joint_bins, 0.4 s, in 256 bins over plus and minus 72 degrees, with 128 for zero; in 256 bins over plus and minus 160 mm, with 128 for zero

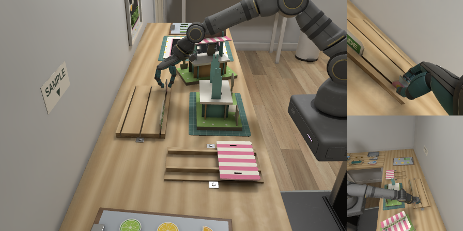R joints 38 45 31 77 -14 28 -7, 630 -130 862, 0 9 -100, 100 -7 0, 13, tips 13 27 104, 17 53 105, 4 53 105. Torso joints 468. Base. Camera 609 879 1385, 0 -84 -55, -100 1 -1

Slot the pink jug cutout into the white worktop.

128 128 128 128 128 128 128 16 128 129 129 128 126 129 128 123 128 128 128 128 128
